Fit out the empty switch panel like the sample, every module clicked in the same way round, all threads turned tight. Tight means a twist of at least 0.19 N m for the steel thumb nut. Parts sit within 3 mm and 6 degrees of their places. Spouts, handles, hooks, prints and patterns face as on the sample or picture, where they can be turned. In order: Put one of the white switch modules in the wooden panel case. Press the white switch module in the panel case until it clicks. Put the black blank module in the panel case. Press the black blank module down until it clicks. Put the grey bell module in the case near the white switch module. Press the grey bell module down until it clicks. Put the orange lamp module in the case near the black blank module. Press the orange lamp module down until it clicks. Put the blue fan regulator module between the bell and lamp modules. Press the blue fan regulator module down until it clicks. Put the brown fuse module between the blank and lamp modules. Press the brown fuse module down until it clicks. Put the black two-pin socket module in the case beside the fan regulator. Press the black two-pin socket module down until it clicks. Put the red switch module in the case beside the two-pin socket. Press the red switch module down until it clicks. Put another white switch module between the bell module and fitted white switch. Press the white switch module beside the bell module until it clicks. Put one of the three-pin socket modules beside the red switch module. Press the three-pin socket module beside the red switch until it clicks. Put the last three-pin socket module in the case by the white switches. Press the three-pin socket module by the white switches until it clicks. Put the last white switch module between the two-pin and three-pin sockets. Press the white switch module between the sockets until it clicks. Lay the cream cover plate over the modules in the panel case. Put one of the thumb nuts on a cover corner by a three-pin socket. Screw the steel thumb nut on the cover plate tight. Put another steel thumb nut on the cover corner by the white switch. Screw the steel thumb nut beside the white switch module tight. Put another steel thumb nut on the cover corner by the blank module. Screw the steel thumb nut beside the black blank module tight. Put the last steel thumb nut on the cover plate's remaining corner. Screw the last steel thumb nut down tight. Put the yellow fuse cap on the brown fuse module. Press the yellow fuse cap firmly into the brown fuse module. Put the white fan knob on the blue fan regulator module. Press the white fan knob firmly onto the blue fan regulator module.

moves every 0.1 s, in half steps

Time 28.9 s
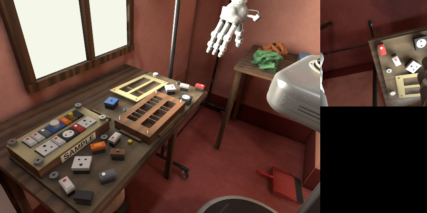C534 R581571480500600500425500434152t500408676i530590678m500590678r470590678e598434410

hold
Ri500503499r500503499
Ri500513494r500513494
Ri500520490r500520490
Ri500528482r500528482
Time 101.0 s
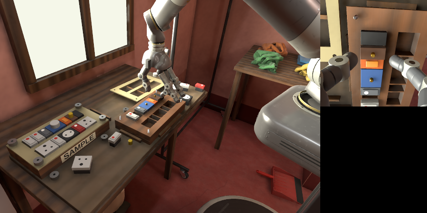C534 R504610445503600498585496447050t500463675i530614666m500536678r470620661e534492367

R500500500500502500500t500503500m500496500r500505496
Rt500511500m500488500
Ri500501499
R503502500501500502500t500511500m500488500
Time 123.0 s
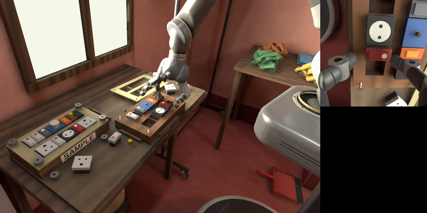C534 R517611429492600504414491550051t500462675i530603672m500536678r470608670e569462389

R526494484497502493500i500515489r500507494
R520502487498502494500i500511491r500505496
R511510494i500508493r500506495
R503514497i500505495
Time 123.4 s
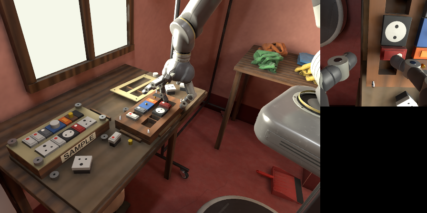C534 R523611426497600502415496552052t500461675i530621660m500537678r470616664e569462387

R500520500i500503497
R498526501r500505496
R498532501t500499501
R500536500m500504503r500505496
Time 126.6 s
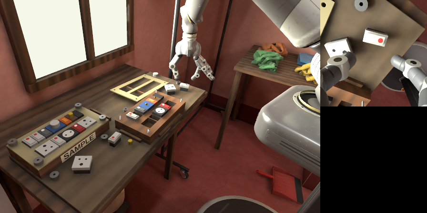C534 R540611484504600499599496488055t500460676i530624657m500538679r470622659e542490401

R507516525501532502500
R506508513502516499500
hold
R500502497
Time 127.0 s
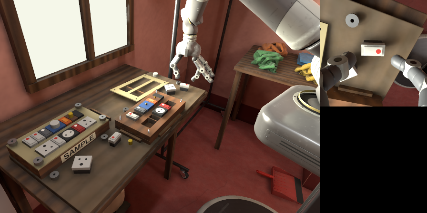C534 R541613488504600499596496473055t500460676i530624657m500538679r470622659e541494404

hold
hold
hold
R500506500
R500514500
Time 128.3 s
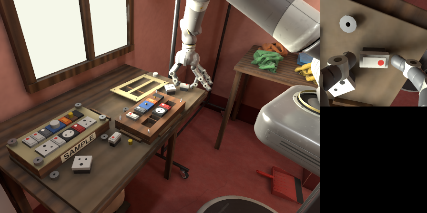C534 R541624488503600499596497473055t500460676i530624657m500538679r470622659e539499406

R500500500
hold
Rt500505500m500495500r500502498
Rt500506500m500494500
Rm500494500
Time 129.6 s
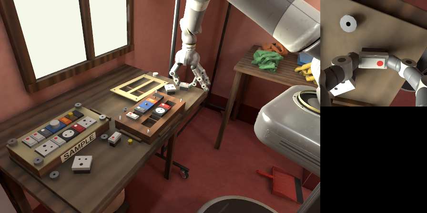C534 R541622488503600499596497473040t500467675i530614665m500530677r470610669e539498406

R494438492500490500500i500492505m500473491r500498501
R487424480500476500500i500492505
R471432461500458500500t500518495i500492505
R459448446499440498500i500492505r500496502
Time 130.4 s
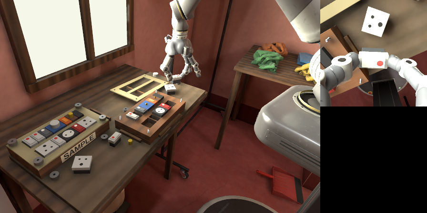C534 R525604467503600502584496554040t500467675i530595676m500530677r470603673e549478389

R431500411498398501500
R431500411497398500500t500517495r500499500
R433500410499398498500m500475492
R433500410500398500500r500499500
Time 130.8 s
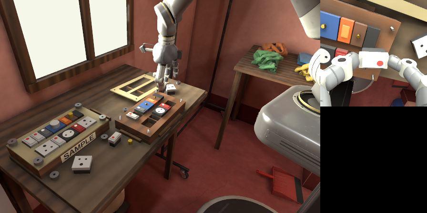C534 R510604447501600504520496598040t500467675i530594676m500530677r470600674e553472383

R433500410498398501500r500497501e511490481
R434500415498400501500
R439500421498406501500r500496501
R444502427498416501500
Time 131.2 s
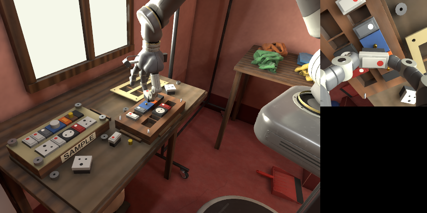C534 R495605428498600503447496585040t500467675i530594676m500530678r470597675e555470380

R454512440500430500500
R464520455500446500500
R477522472498466501500
R492518486498484501500
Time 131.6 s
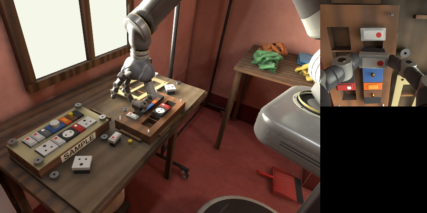C534 R487608418497600502418497557040t500467675i530594676m500530678r470595676e553472381

R498510494
hold
R500500500500500500500
R501500502
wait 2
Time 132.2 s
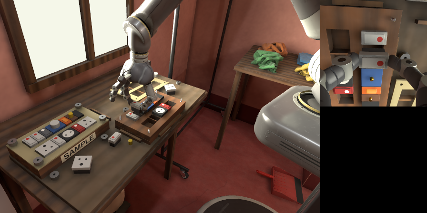C534 R487610417497600502415497553040t500467675i530594676m500530678r470595676e552473381

hold
R500504500
R500508503501498502500
R500512503500498503500
R501516502
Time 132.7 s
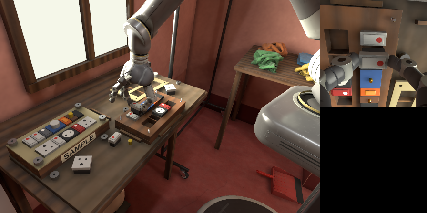C534 R487611417496600502415496552040t500467675i530594676m500530678r470595676e552473382

R501520502
R500522500
R500520500
R501518502
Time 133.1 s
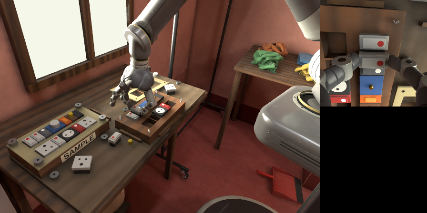C534 R487616417496600502415496552040t500467675i530594676m500530678r470595676e549475383

R500516500500498500500
R500514500
hold
hold
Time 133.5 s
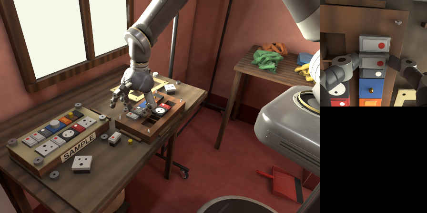C534 R487617417496600501414496552040t500467675i530594676m500530678r470595676e549476383

R500504500t500509498m500487497
R500502500t500499500m500499500
R500502500501498502500t500498500m500501500
R500500500t500497500m500502500
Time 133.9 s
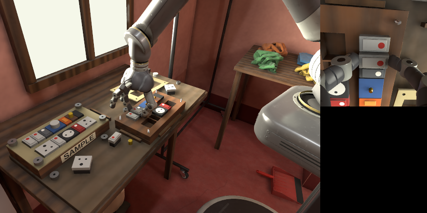C534 R487617417496600501414496552042t500466675i530594676m500532678r470595676e549476383

R500492500500498500500t500496500m500503500
R500480500t500496500i500502499m500504500r500502499
R493466503
R485460510i500511494r500511495
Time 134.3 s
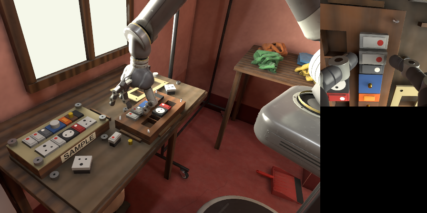C534 R486613417496600502414496550050t500462675i530595676m500536678r470596675e550474383

R469470519502502499500i500517491m500502500r500515492
R460486524500502497500t500499501i500517490r500521488
R465500520i500515490r500518488
R477508516i500513490r500513490
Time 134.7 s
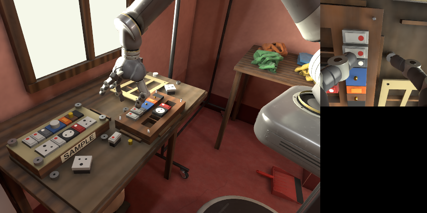C534 R479610422497600502414497551053t500461676i530613666m500537678r470617663e548477384

R489510509r500507494
R498512501i500507495r500505496
R500518500i500504497
R502524499
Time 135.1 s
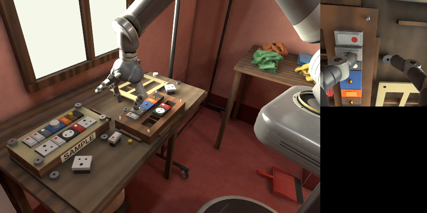C534 R478612423497600502414497551053t500461676i530625657m500537678r470623659e546480385

R503530500t500499500
R501538502i500502498
R500534500
R500538500
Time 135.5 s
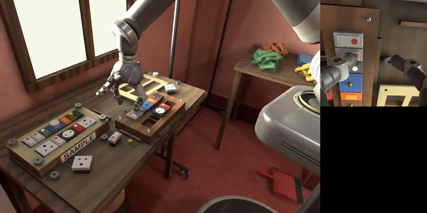C534 R478614423499600501414498551053t500461674i530622659m500537678r470623659e544481386

R500538500t500498502
hold
hold
R502526499t500497503
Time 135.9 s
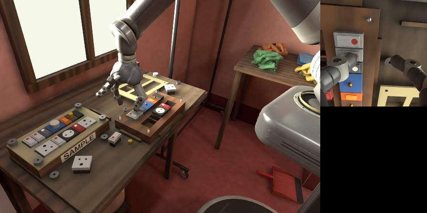C534 R478615423500600500414500551053t500461674i530623659m500537678r470623659e544482386

R502512499t500497504
R500494500
R500476497
R497466487504488505500
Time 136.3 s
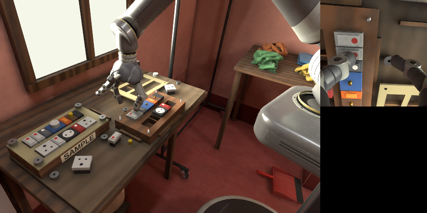C534 R478613423499600501414499551055t500460677i530623659m500537678r470623659e546480385

R490468472503472503500t500501499
R480484452501454504500
R473496437500438503500t500502498e500494487
R467500421501424502500e494500487
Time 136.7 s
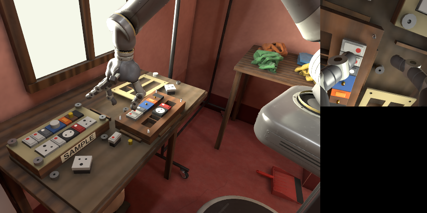C534 R474608413496600501402496520054t500460677i530623659m500537678r470623659e548477383

R462500408501412502500e494504492
R459500402500406503500e492508496
R458500400498402501500
R458502400498400501500
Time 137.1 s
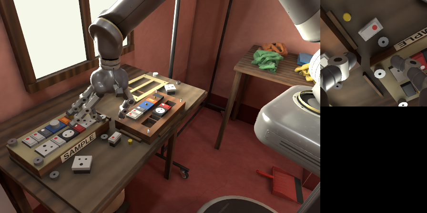C534 R466608394495600498408494460053t500461676i530623659m500537678r470623659e546479382

R457502399497400503500
R458502403497406503500
R460504409497410503500
R466514420498420501500
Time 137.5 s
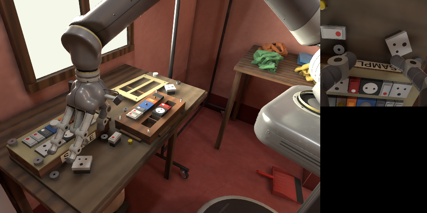C534 R456608370498600493468493405053t500461676i530623659m500537678r470623659e540485381

R472522433497434500500
R480522452497454500500
R486520470498470501500
R496512485498486501500
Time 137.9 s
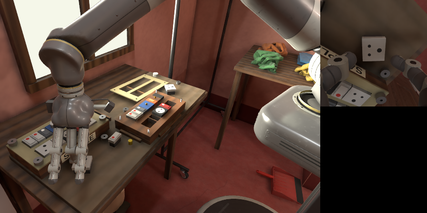C534 R451613359501600492507492401053t500461676i530623659m500537678r470623659e534493379

hold
hold
hold
hold
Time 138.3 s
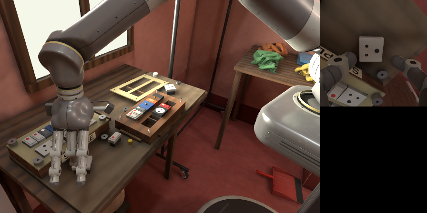C534 R451614358501600491508491401053t500461676i530623659m500537678r470623659e534494380

R498506501
R498514501
R498524501
R498528501
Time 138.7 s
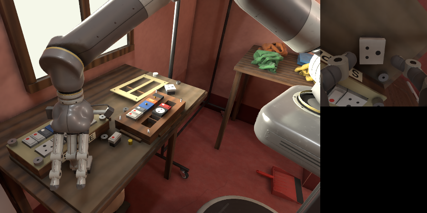C534 R451617358501600491508491401053t500461676i530623659m500537678r470623659e533496380

R500530500
R501532502
R501526502
R500516500
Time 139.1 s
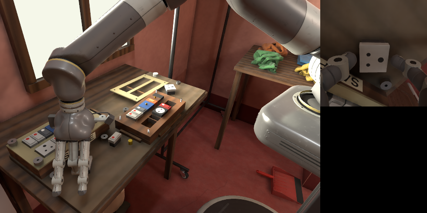C534 R451623358501600491508491401053t500461676i530623659m500537678r470623659e531499380

hold
R502502499
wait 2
Rt500504500i500502498m500496500r500502498
Rt500505500m500495500
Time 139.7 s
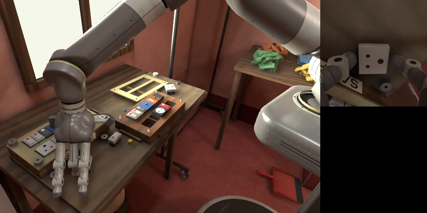C534 R451624358501600491508491401053t500461676i530623659m500537678r470623659e531499380

Rm500495500
Rt500505500m500495500
Rt500503499i500502498m500495499r500502498
Rt500510498i500499500m500485496r500499500
Rt500516495i500496503m500475491r500496503
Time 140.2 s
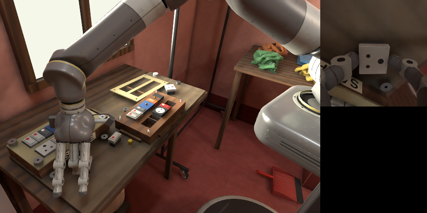C534 R451624358501600491508491401042t500466676i530621661m500531678r470621660e531499380

Rt500519494i500494505m500471490r500493505
R501496502t500520494i500494504r500494505
R504482505500502500500i500495503r500496503
R509464511500508500500i500496503r500498501
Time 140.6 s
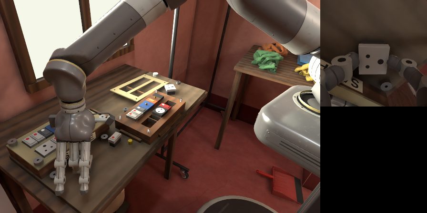C534 R451623359501600491507491401040t500467675i530611668m500530677r470611669e531498380

R523442528500522500500i500492505r500498501
R540428547500536500500
R560430568500550497500i500497502r500495503e561420512
R571446582499564496500i500497501r500494503e564426513
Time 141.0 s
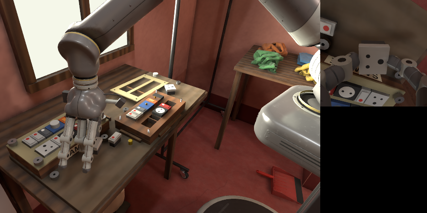C534 R457610366498600491487491401040t500467675i530604672m500530677r470608670e541484383

R580470593499572496500e563436518
R586490600497578497500t500518495m500473491r500495502e558448520
R591498604496582495500i500495502r500495503e553456519
R592500605496582495500i500494503r500494503
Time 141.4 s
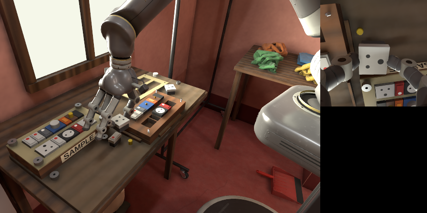C534 R475605387496600491436490424040t500467675i530602673m500530677r470601673e555471387

R591500604497582497500
R591500604497582497500i500495502
R591500604497582497500
R588500603496580498500r500498501
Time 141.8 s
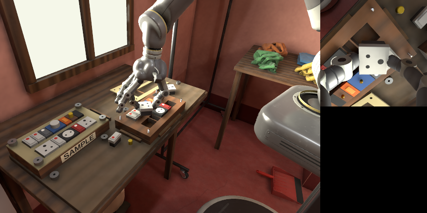C534 R495605410492599492403491478040t500467675i530595676m500530677r470596676e566464391

R583500597497574500500
R580502590499570498500
R569510576499560498500
R555518561497548500500
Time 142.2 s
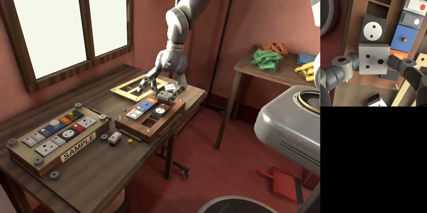C534 R515606432488599496408491538040t500467675i530594676m500530677r470595677e572462395

R535520541500532500500
R519516523500518500500
R506508508
R503502503502502499500
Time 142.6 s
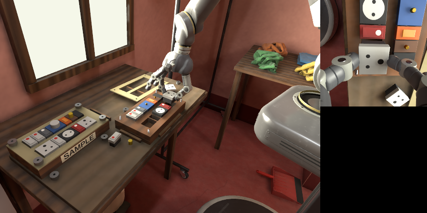C534 R520609439488599497416491554040t500467675i530594676m500530677r470595677e572463398

R500500500502500499500
hold
hold
R500500500
hold
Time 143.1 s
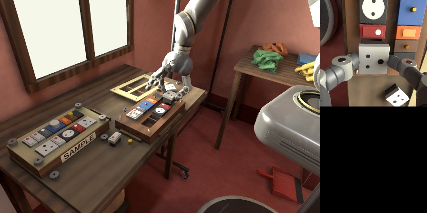C534 R520610439488599497416491554040t500467675i530594676m500530677r470595677e572463398

R500500500
R500502500
R501508502499500498500
R501514502496500498500
R501518502
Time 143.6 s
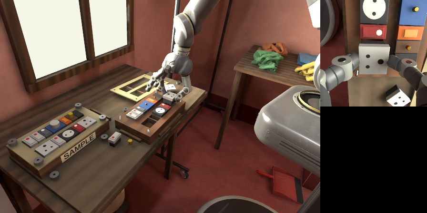C534 R520611439489599496416493554040t500467675i530594676m500530677r470595677e571464399

R500518503499500498500
R500512500
R500508500
R501506502
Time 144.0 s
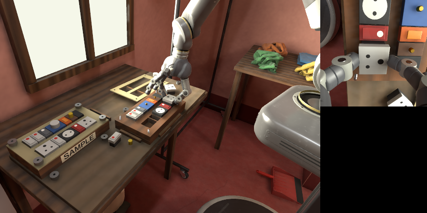C534 R520614439490599495416494553040t500467675i530594676m500530677r470595677e569466401

R503504503
R501506502505500496500
R499506496509500495500
R498508494511500494500
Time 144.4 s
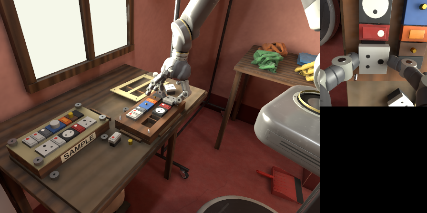C534 R520616439491600498416494553040t500467675i530594676m500530677r470595677e567467399

R497510497509500495500
R499508498505500496500
hold
hold
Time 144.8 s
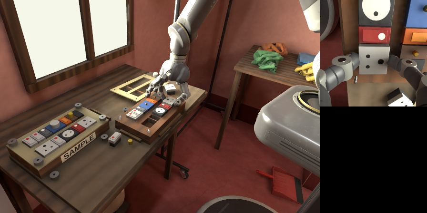C534 R520617439494600502415494553040t500467675i530594676m500530677r470595677e564467396

R500500500
Rt500514496m500480494
Rt500505499m500493499
R500500500500498500500t500499500m500501500
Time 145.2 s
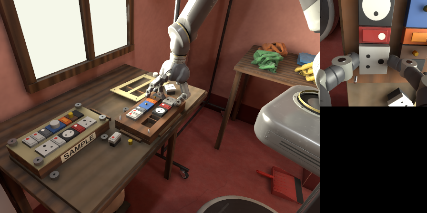C534 R520617439494600502416494553041t500467675i530594676m500531678r470595677e564467396

Rt500498500m500502500
R500500500500498500500t500496500m500502499
R500492500t500495500m500503500
R500484500m500503500
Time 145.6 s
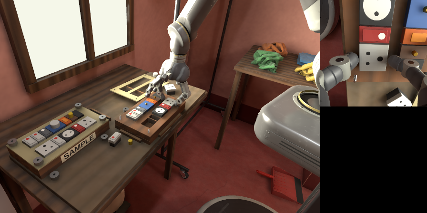C534 R520616439494600502415494552048t500463675i530594676m500534678r470595677e564467396

R505474496i500509496m500503500r500509496
R512470493t500498500i500519489m500502500r500517491
R523478487500502497500i500520489r500521487
R531490481499502496500i500519488r500517488
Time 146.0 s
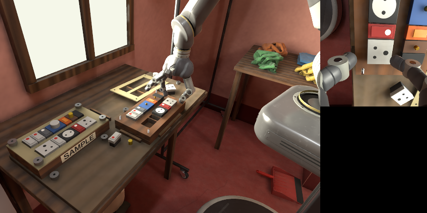C534 R523611437495600503415494552052t500461675i530609668m500537678r470609669e568463393

R528500480i500514490m500501500r500514489
R522504485499502498500i500509493r500509492
R512508493r500506495e495502494
R506514498499500498500
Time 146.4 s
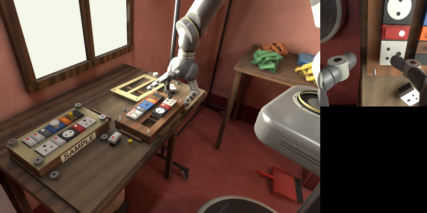C534 R528612434496600502416496553053t500461675i530623658m500537678r470623658e570462391

R500522500i500502498
R498526501i500501499
R498528501
R502530499m500502502
